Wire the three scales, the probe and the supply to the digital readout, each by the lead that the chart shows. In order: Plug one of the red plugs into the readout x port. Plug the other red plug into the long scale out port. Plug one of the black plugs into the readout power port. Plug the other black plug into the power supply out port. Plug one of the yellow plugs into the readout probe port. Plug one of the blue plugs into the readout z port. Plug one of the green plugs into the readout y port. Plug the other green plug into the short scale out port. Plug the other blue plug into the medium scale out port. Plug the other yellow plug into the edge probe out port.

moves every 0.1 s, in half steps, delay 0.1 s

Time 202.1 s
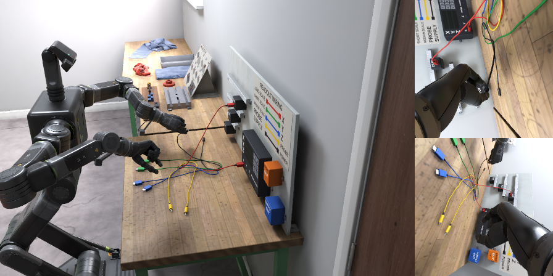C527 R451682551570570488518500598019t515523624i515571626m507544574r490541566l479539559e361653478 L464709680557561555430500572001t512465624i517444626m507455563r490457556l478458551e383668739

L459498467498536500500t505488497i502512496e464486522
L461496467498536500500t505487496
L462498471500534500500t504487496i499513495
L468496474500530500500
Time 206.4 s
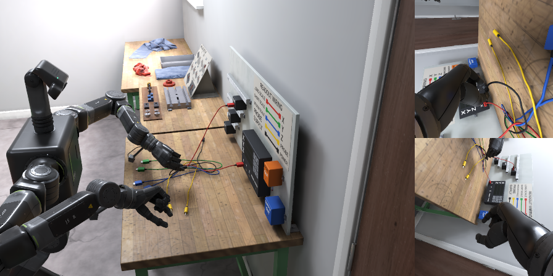C527 R467682477570570488518500598019t515523624i515571626m507544574r490541566l479539559e378652404 L468708594574562527466500594001t512466624i516444626m507455563r490457556l478458551e388665671

L519500485500502500500
L538500466500506500500
L558502445500508500500
L570502435500508500500
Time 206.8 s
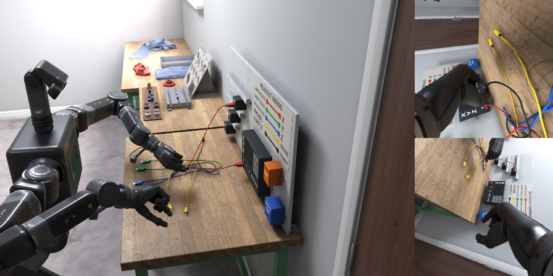C527 R467682477570570488518500598019t515523624i515571626m507544574r490541566l479539559e378652404 L471708590574562526468500595001t512466624i516444626m507455563r490457556l478458551e392665669

L577502428498510500500
L577502430498510498500t505484495i503515494
L576502436500510498500t505482494i503518493e572494437
L580504437500510498500t505479493i504520492e568488435
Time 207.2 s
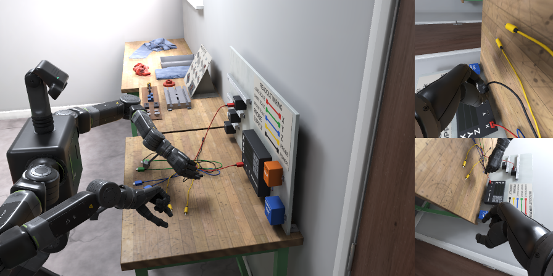C527 R467682477570570488518500598019t515523624i515571626m507544574r490541566l479539559e378652404 L486709576576562521474500596001t512466624i516444626m507455563r490457556l478458551e409666658

L583504443500508498500t505477491i504522490
L586506448498508498500t506475490i505524489
L593506457t506474489i505525488
L595506468498504498500t506475490
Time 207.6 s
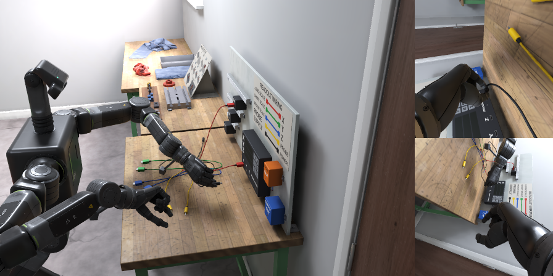C527 R467682477570570488518500598019t515523624i515571626m507544574r490541566l479539559e378652404 L504710564578561516480500598001t512465624i516444626m507455563r490457556l478458551e422664645

L587508478500504498500
L573510490
L559508500
L548506506
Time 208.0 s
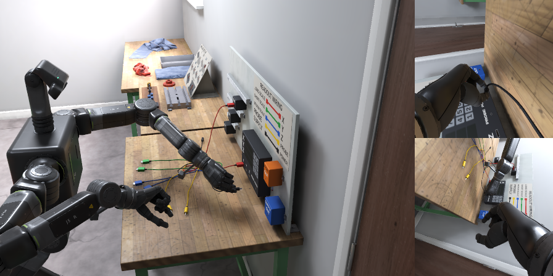C527 R467682477570571488518500598019t515523624i515571626m507544574r490541566l479539559e378652404 L522712558578560514482500598001t512465624i516445626m507455563r490457556l478458551e430661631

L535502506t506478492i504521491
L523500506t505485495i503514495
L511500504t505487496i502512496
hold
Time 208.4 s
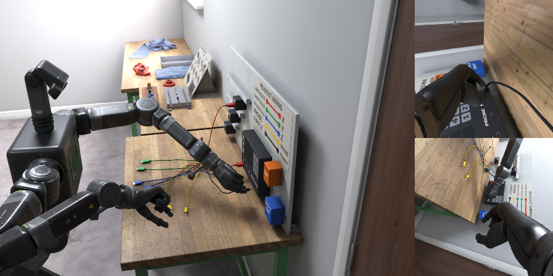C527 R467682477570570488518500598019t515523624i515571626m507544574r490541566l479539559e378652404 L530713559578560514482500598001t512466624i516444626m507455563r490457556l478458551e433658624

hold
hold
hold
hold
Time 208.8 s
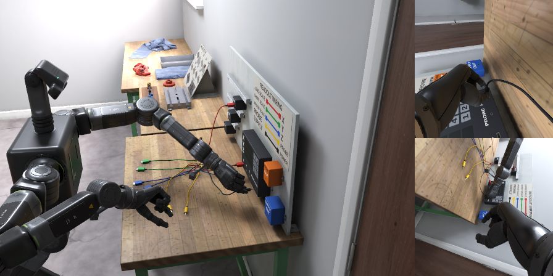C527 R467682477570571488518500598019t515523624i515571626m507544574r490541566l479539559e378652404 L530713559579560514482500598001t513466624i516443626m507455563r490457556l478458551e433657624

L496496501
hold
hold
hold
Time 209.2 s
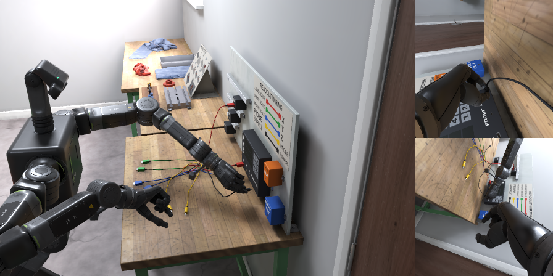C527 R467682477570571488518500598019t515523624i515571626m507544574r490541566l479539559e378652404 L530713559579560514482500598001t514466624i516443626m507455563r490457556l478458551e433657624

Lt502487496
L501500504
L509500506
L513498506500502498500
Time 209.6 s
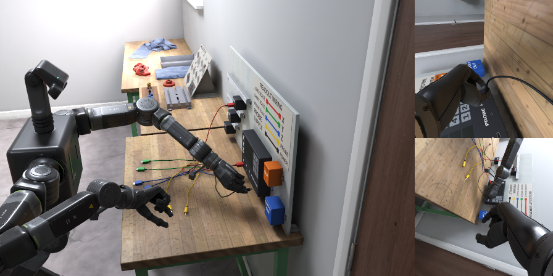C527 R467682477570571488518500598019t515523624i515571626m507544574r490541566l479539559e378652404 L530713559578560514482500598001t513466624i516443626m507455563r490457556l478458551e433657624

L511498504
L508498503
L508496503
hold
